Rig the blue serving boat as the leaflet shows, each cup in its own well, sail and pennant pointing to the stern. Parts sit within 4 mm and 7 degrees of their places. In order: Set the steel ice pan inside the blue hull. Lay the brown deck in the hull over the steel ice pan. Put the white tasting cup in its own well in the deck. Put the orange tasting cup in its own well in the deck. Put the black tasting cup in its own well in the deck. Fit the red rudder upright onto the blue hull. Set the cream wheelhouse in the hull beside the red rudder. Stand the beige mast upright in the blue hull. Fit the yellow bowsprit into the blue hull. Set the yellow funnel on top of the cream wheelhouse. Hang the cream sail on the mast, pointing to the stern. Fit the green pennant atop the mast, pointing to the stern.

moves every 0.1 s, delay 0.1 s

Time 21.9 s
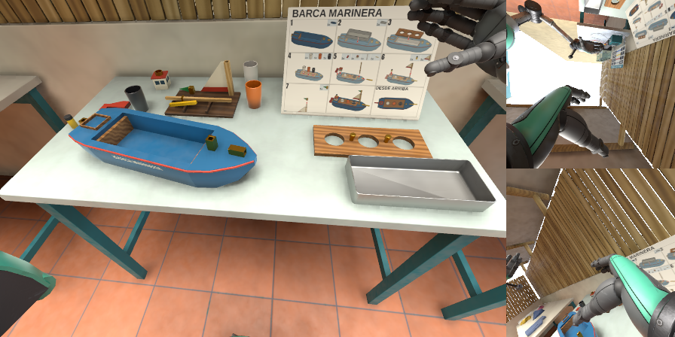C548 R559530333401504515512459590096t515488623i521606624m504606625r487607622l472604602e597585234 L478469341556447563418456536096t515512623i521394624m504394625r487393622l472396602e380526269 E518540

L456460538471501455500
L451472545469500456500
L450484548467500458500
L451498550466500460500
L454510549465501463500
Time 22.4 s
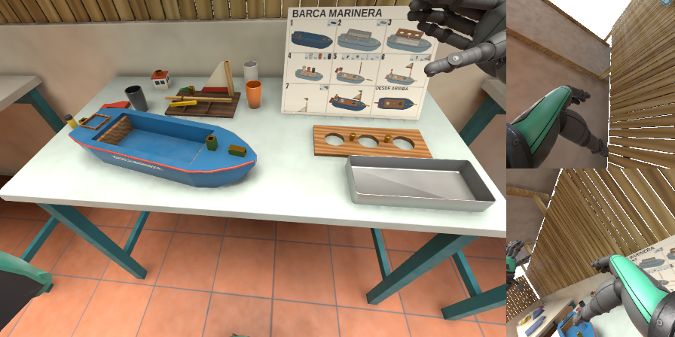C548 R559530333401504515512459590096t515488623i521606624m504606625r487607622l472604602e597585234 L452454363517462591418547534096t515512623i521394624m504394625r487393622l472396602e382531274 E518540

L460524549463502466500e505507509
L466533546463502469500
L474546544460503472500
L481553538461503477500e506510510
L488556529463504483500e506509510
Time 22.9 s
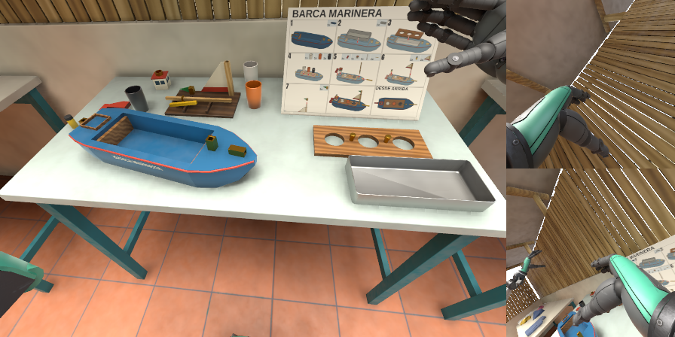C548 R559530333401504515512459590096t515488623i521606624m504606625r487607622l472604602e597585234 L434473387513520597459590487096t515512623i521394624m504394625r487393622l472396602e384534278 E518540

L495560521465505488500e505507508
L500559512467507492500
L504558504469510495500
L507554497472513498500
L509549491475516501500
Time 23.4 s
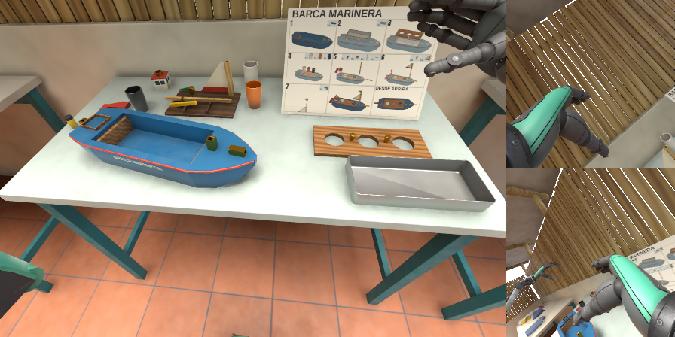C548 R559530333401504515512459590096t515488623i521606624m504606625r487607622l472604602e597585234 L434506393531568567469574440096t515512623i521394624m504394625r487393622l472396602e386538282 E518540

L510543486478518502500
L510537481482519501500e503504504
L510530479486519501500e501501502
R500499499 L508523478489519500500e501501501
L507518479491518499500e503503504
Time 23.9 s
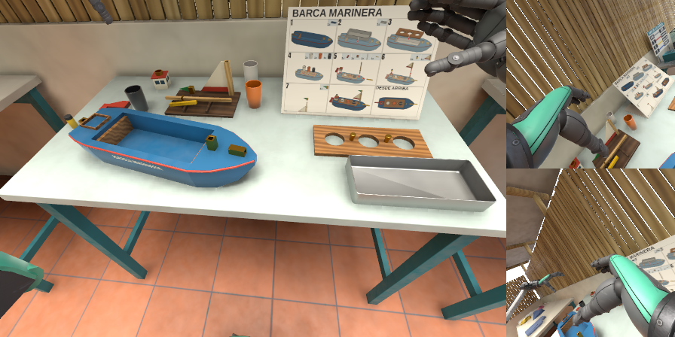C548 R559529333401504515512459591096t515488623i521606624m504606625r487607622l472604602e597585234 L440527381546585526444550434096t515512623i521394624m504394625r487393622l472396602e388540284 E518540

L506514480493517499500e503503503
L505511482495516498500e503503503
L503507484497514498500e502501503
L502505487498511498500
L501503490499508498500
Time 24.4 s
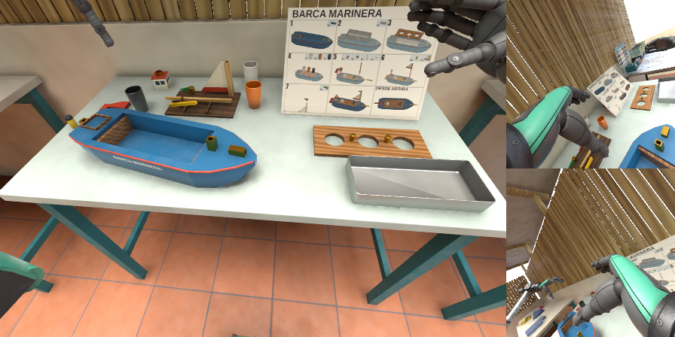C548 R559530333401504515512459591096t515488623i521606624m504606625r487607622l472604602e597585234 L442532372553585506430547446096t515512623i521394624m504394625r487393622l472396602e389541285 E518540

L501501493499506499500
L501500496
L501500498
hold
hold
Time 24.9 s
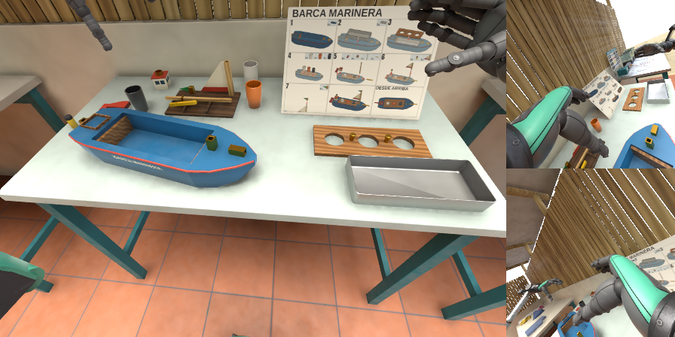C548 R559529333401504515512459590096t515488623i521606624m504606625r487607622l472604602e597585234 L443533370554584502428547450096t515512623i521394624m504394625r487393622l472396602e389542286 E518540

L500500500500501499500
hold
Rt500497499i500504498m500502499 L500500500500500500500
Rt500489495i500512494m500508496r500505498l500502499
Rt500482489i500520487m500513492r500511493l499507495
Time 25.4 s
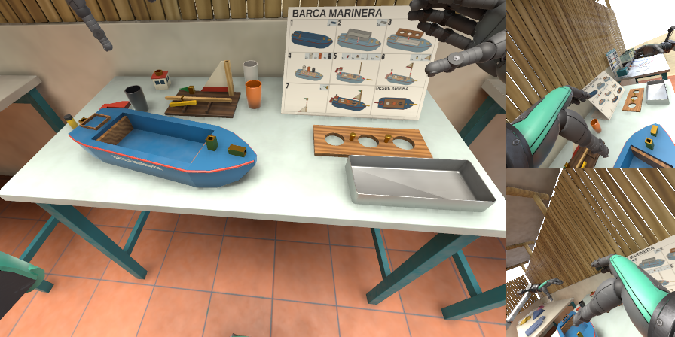C548 R559530333401504515512459590096t515487623i521606624m504607625r487607622l472604602e597585234 L443533370554584502428548450096t515512623i521394624m504394625r487393622l472396602e389542286 E518540

Rt501480486i500521485m500519486r500520486l498515488
Rt503486488i500514488m500513489r500515489l498517485
Rt501492493i500507493m500510492l499512488
Rt498497497i500503497m500506496r500507494 L500499500
Rt498499498m500504497l499504495
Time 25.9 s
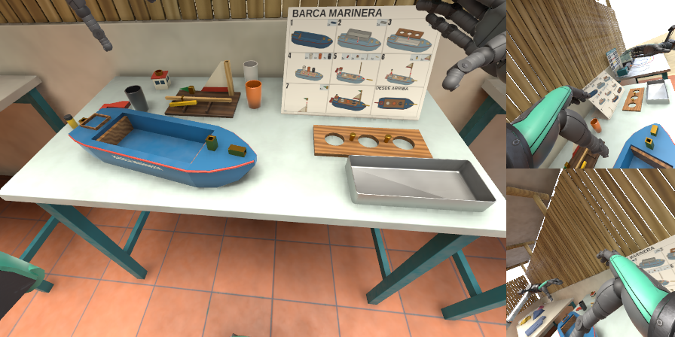C548 R559530333401504515512459590096t517464607i521629608m504628610r487626609l470621588e597585234 L443533370554584502428548450096t515512623i521394624m504394625r487393622l472396602e389542286 E518540

R500501500500500499500t499503502i500496503m500497503r500497502l500499501
R503508500498501495500t500504505i500494505m500494505r500495504
R506517500496502490500t500504504
R508523500494503486500t500503503i500499500m500499500r500498502l500501499
R509526500493503484500t500504502i500498501m500498500
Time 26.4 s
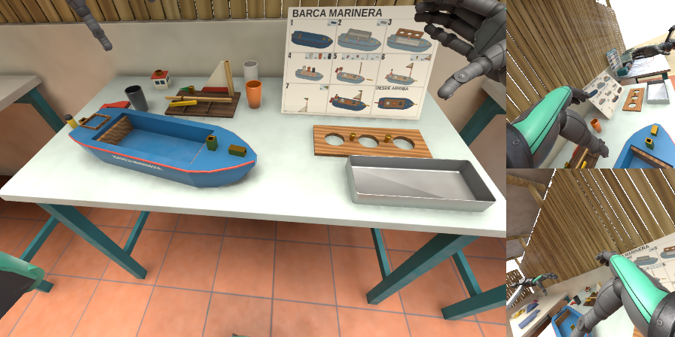C548 R560535333402514517510462592096t515468611i521624612m504624613r487625609l471618591e599584233 L443533370554584502428548450096t515512623i521394624m504394625r487393622l472396602e389542286 E518540

R509527500493503484500t500501501i500499501m500499501
R509528500494504483500t500501500i500499501m500499501
R508529500494504483500t500506503i500497502m500498501
R509528500493504483500t500500501i500501500m500501500
R509528501493503483500t500499500i500501500m500501500
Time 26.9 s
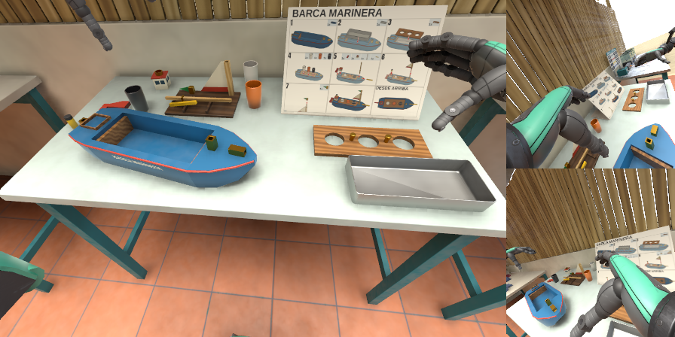C548 R565550334412544519506471595096t515472613i521622613m504623614r487624610l471620589e607579228 L443533370554584502428548450096t515512623i521394624m504394625r487393622l472396602e389542286 E518540

R508528501493503483500m500501500
R508528501493503483500
R508528500493504483500
R508528500493504483500
R507528501494503483500
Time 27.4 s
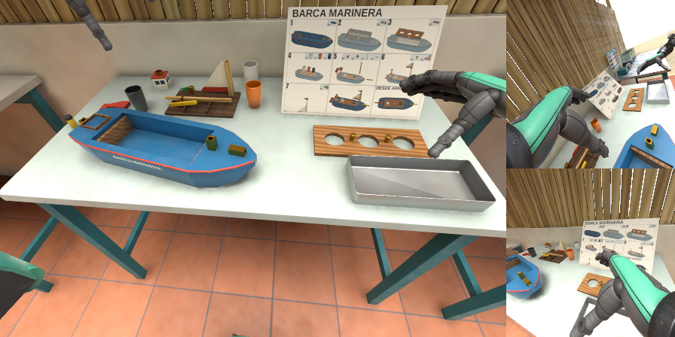C548 R570566334430570517505482598096t515470612i521623613m504624614r487624610l471620589e612573226 L443533370554584502428548450096t515512623i521394624m504394625r487393622l472396602e389542286 E518540

R507529501494503483500
R507529501493504483500
R507529501493504483500
R507529502493503483500
R507529502493503483500
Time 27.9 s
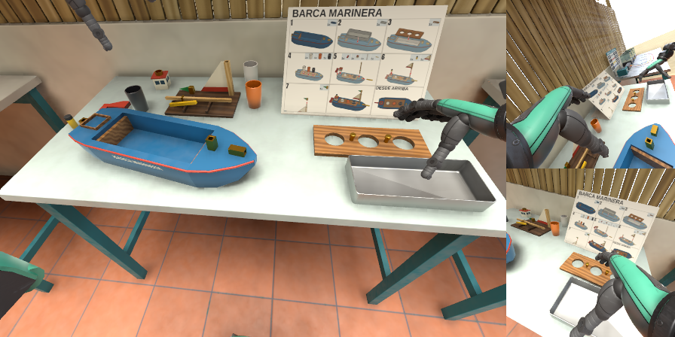C548 R575582334455589510507492599096t515470612i521623613m504624614r487624610l471620589e613570227 L443533370554584502428548450096t515512623i521394624m504394625r487393622l472396602e389542286 E518540

R507528501494503484500
R505524501495503486500
R504519501496502489500
R502510500498501494500
R501503500499501498500
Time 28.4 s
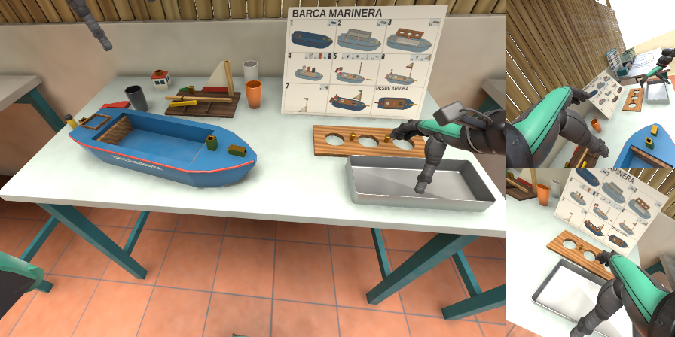C548 R579595335478598502511500599096t515470612i521623613m504624614r487624610l471620589e612570231 L443533370554584502428548450096t515512623i521394624m504394625r487393622l472396602e389542286 E518540

hold
hold
hold
R498507499
R498514499
R498517500499500499500
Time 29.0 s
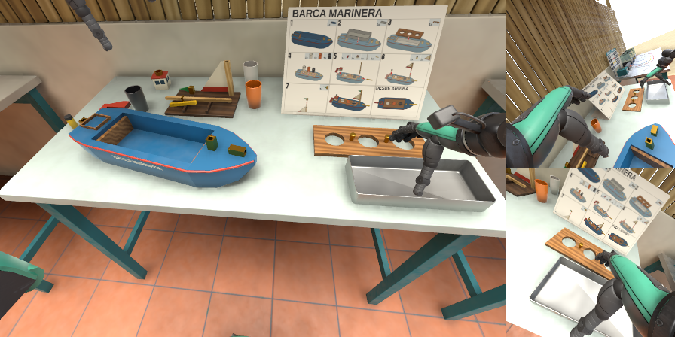C548 R578598335479598502512500599096t515470612i521623613m504624614r487624610l471620589e612571231 L443533370554584502428548450096t515512623i521394624m504394625r487393622l472396602e389542286 E518540

R498516500
R498515500
R498514500
R498512500
R499512500
